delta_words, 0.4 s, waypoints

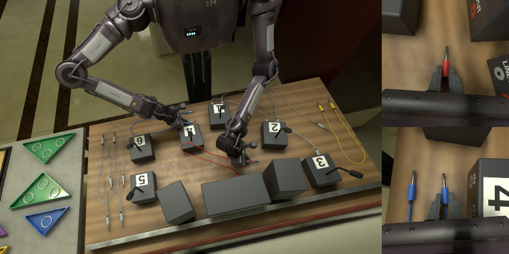R -111 961 530, 47 87 17, 33 0 -94, 12. L 174 961 318, 50 87 -6, -11 0 -99, 13. Base. Camera 976, -8 88 46, 100 9 0

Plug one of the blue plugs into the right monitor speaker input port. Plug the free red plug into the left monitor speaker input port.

R left 30 up 56 near 11 tipnear 5 cw 14 tipright 1 close 12 L right 12 up 31 away 2 tipaway 6 cw 13 tipright 2 close 12 B500500500
